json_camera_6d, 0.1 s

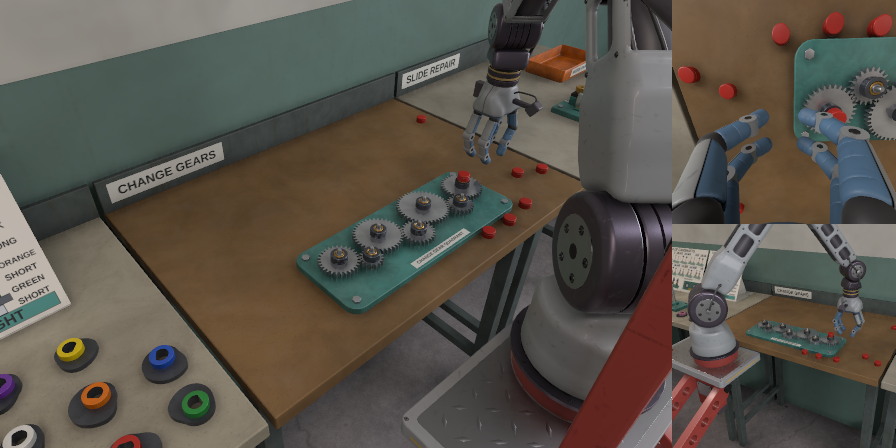R 315 -155 1036, -1 78 63, -75 41 -52, 32, tips 19 -24 147, 18 24 147, -18 23 146, -18 -23 146. Base. Camera 608, 0 -78 -62
{"arm": {"position": [0.315, -0.155, 1.036], "rotation": [0.657, 0.476, -0.584, -0.754, 0.407, -0.516], "gripper": 0.032, "thumb": [0.019, -0.024, 0.147], "index": [0.018, 0.024, 0.147], "middle": [-0.018, 0.023, 0.146], "ring": [-0.018, -0.023, 0.146]}, "base": [0.000, 0.000, 0.000]}

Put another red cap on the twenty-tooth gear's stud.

{"arm": {"position": [0.359, -0.163, 1.062], "rotation": [0.657, 0.475, -0.585, -0.754, 0.410, -0.514], "gripper": 0.032, "thumb": [0.019, -0.024, 0.147], "index": [0.018, 0.024, 0.147], "middle": [-0.018, 0.023, 0.147], "ring": [-0.018, -0.023, 0.146]}, "base": [0.000, 0.000, 0.000]}
